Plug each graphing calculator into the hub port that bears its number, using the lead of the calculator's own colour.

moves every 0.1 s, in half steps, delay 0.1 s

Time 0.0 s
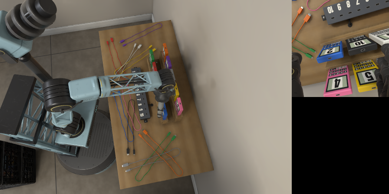C569 R521791358500600500513500599152t500408676i530590678m500590678r470590678e412696329

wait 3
Re503492500
Re504486499
R500502500e504484499
Re506482500
Re506478500
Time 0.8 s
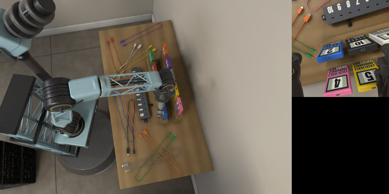C569 R521791359500600500513500599152t500408676i530590678m500590678r470590678e413693329

Re507474499
Re508472497
Re508470497
Re510468499
Re510466499
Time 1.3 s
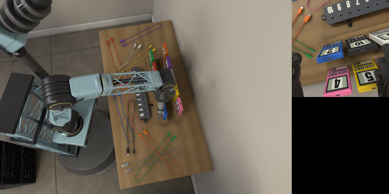C569 R521791359500600500513500599152t500408676i530590678m500590678r470590678e416686328

Re513464499
Re514464497
Re514464497
R497500500e514464497
Re516464499
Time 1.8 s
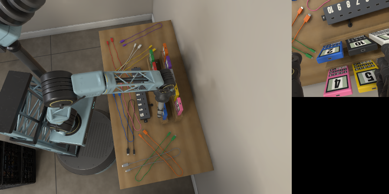C569 R521791358500600500513500599152t500408676i530590678m500590678r470590678e419677328

Re516464499
Re518466499
Re517466497
Re517466497
Re518466499
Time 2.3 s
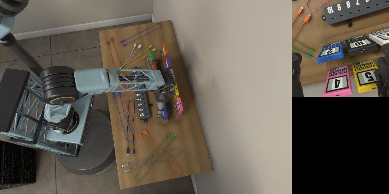C569 R521791358500600500513500599152t500408676i530590678m500590678r470590678e424668327

Re518466499
Re518468499
Re518468499
R499498501e520468497
Re521468499
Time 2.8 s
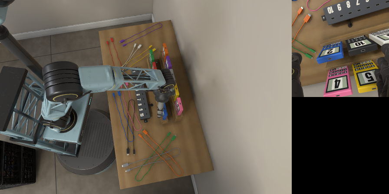C569 R521791358500600500513500599152t500408676i530590678m500590678r470590678e430659327

Re521468499
Re520474500
Re514478500
Re511484500
Re508486500
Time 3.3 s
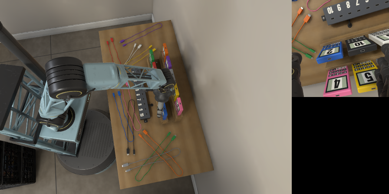C569 R521791359500600500513500599152t500408676i530590678m500590678r470590678e435652326

R499498499
Re504490499
hold
hold
hold
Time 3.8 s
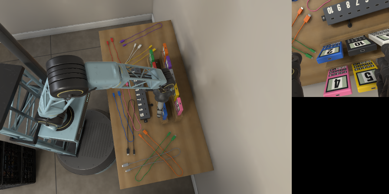C569 R521791358500600500514500599152t500408676i530590678m500590678r470590678e437649326

hold
hold
Re499498510
Re496496521
Re494496525
Re494496525
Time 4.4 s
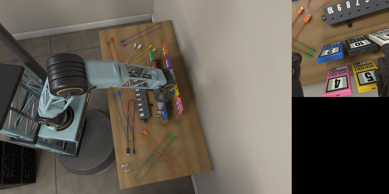C569 R521791358500600500513500599152t500408676i530590678m500590678r470590678e437649328

Re494498523
Re494498523
Re496498524
R500500500e496498524
Re496500524
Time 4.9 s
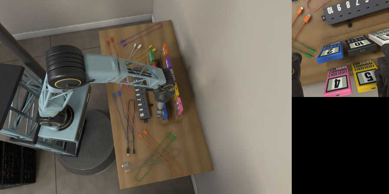C569 R521790359500600500513500599152t500408676i530590678m500590678r470590678e435648335

Re496500524
hold
hold
R500500497e499500507
hold
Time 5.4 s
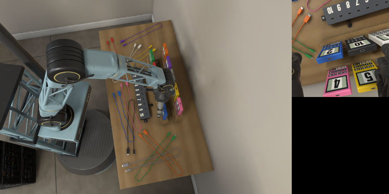C569 R521791359500600500513500599152t500408676i530590678m500590678r470590678e435648339

hold
hold
hold
Ri500503499r500503499
Ri500513494r500513494
Ri500520490r500520490
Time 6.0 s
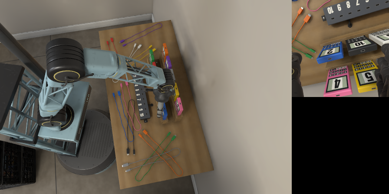C569 R521791358500600500513500599152t500408676i530592678m500590678r470592678e434648340

Ri500527483r500527483
Ri500521485r500521485
Ri500513489r500513489
Ri500507494r500507494
hold
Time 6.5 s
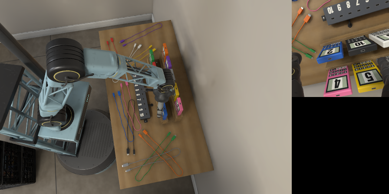C569 R521791358500600500513500599152t500407676i530621660m500590678r470621660e434648340

hold
hold
Re503500483
Re506502475
Re506502475
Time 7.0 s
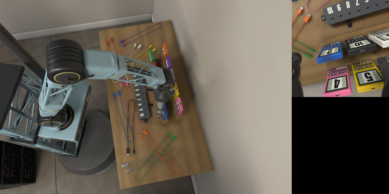C569 R521791359500600500513500599152t500407676i530625657m500590678r470625657e435648339

Re506502475
Re506502475
Re506502475
Re506502475
Re507504473
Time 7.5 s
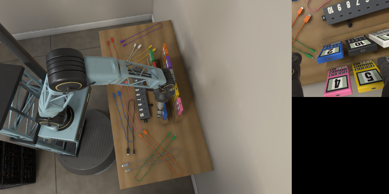C569 R521791358500600500514500599152t500407676i530625657m500590678r470625657e436648332

R500498500e507504473
Re506504475
Re506504475
Re506506472
Re507506470
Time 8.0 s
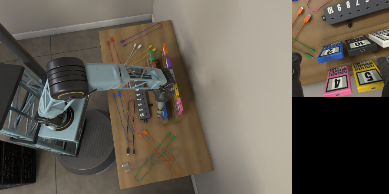C569 R521790358500600500514500599152t500407676i530625657m500590678r470625657e438649325

Re508506472
Re508506472
Re507508470
Re507508470
Re508510469
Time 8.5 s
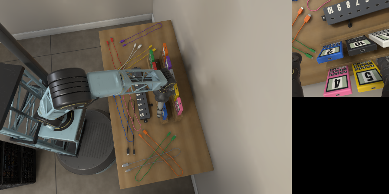C569 R521791358500600500514500599152t500407676i530625657m500590678r470625657e440651316

R501500501e508510469
Re508510469
Re508510466
Re508512466
R499498501e510514462
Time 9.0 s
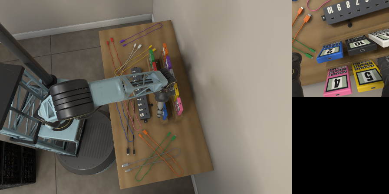C569 R521791358500600500514500599152t500407676i530625657m500590678r470625657e442654309

R500498500503500500500e510516462
Re511516463
Re511518463
Re513520465
Re513522465
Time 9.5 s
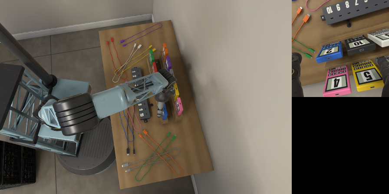C569 R521790358500600500513500599152t500407676i530625657m500590678r470625657e445658299

Re514522463
Re516524462
Re516526462
Re516528462
Re514530463
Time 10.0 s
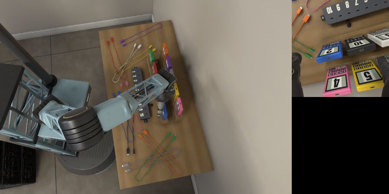C569 R521791358500600500513500599152t500407676i530625657m500590678r470625657e448664289

Re516532462
R500498500e516534462
Re517534463
Re517536463
Re518540465
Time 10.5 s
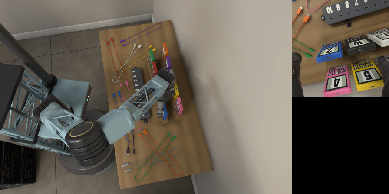C569 R521790358500600500513500599152t500407676i530625657m500590678r470625657e453675277

Rt500501500e518542465
R487486501500498497500t500504500m500496500e500518472
R472466503500494494500t500507500m500493500e477496475
R449442506501488487500t500509500m500490500e446474472
R432424506503480480500t500510500m500490500e415454469
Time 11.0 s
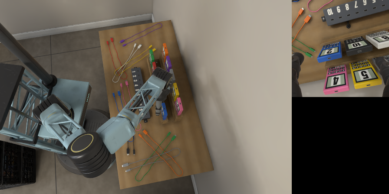C569 R517786359503600501510499599148t500413676i530625657m500584679r470625657e453679271

R424420506504476476500t500509499m500490499e398446469
R426426506503474475500t500508499m500490499e411472456
R431432504503474475500t500506500m500490500e429504438
R428430504503474475500t500506500m500490500e428510436
R425430504503474475500t500507500m500489500e417500448
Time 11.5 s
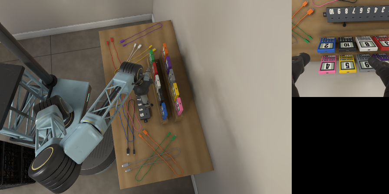C569 R496763361528596507484497599117t500426676i530625657m500566678r470625657e425671256

R431440507501478479500t500508500m500489500e415492463
R441452506500482483500t500508499m500489500e435498472
R456464504501488490500t500508499m500489500
R472474503501492496500t500509500m500488497
R487488501t500509500m500488491
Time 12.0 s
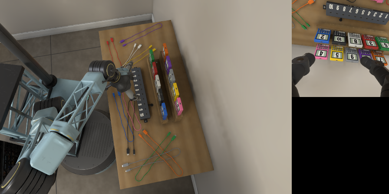C569 R482751363540591513470500595091t500436676i530625657m500551678r470625657e410670249

Rt500510500m500489487
Rt500509500m500490486
Rt500509499m500491491
Rt500510494m500490495
Rt500511489m500490499
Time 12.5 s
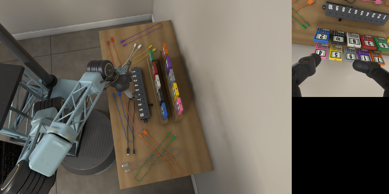C569 R482751363540591513469500595060t500449675i530625657m500532661r470625657e410671248

Rt500511485m500490499
Rt500510487m500495500
Rt500510492m500495500
Rt500508497m500496500
Rt500506500
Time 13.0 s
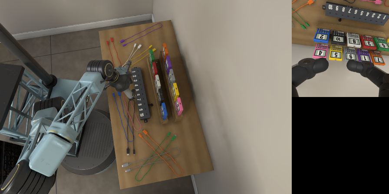C569 R482751363540591513469500595029t500468657i530625657m500520660r470625657e410671248

Rt500505501
Rt500506501
Rt500505500
Rt500505500
Rt500502500
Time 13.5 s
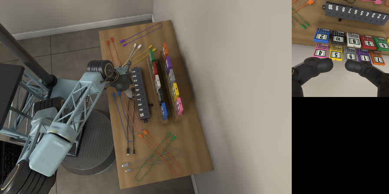C569 R482751363540591513469500595021t500475658i530625657m500519660r470625657e410671248

Rt500503498i500498502m500493497r500498502 B498500501
Rt500502499i500500501m500499500r500500501 B491500505
Rt500503499i500499501m500497499r500499501 B478500512
Rt500502501i500500499m500503502r500500499 B464499519
Rm500503501 B453499525
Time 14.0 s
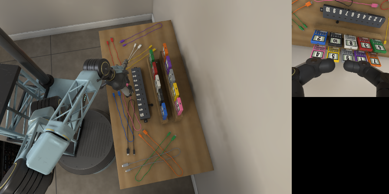C569 R475751366539591514467500594014t500478657i530623658m500516659r470623658e407672249

R497498503i500504496r500504496 B445499528
Ri500503497r500503497 B440498530
Ri500503497r500503497 B439498532
B442498529
Ri500503497r500503497 B449499526
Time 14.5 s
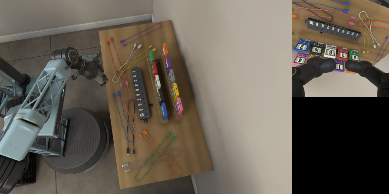C569 R439751381538591518456500590016t500479658i530619662m500519660r470619662e386671257

Ri500503497r500503497 B458499521
Ri500503497r500503497 B469499516
Ri500503497r500503497 B483500508
hold
R506502497i500505496r500505496
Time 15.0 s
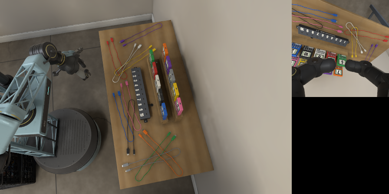C569 R419750387537591520451500587016t500479658i530616664m500519660r470616664e372671261

hold
Ri500506495r500506495
Ri500505496r500505496
Ri500504496r500504496
hold
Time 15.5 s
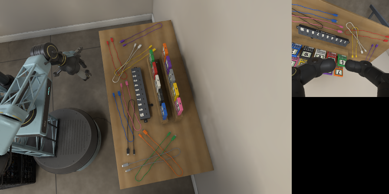C569 R420751387537591521451500587016t500479658i530622659m500519660r470622659e372671260

hold
R504488516501502501500
R510482533504508504500
R517500551508528514500
R521528564514550523500
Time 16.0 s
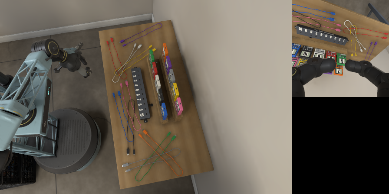C569 R421749392535591521456496590016t500479658i530624657m500519660r470624657e373669264

R521544572517558525500
R520550571516558524500
R517548562513552521500
R513544555511544517500
R510540552508538514500e503470591
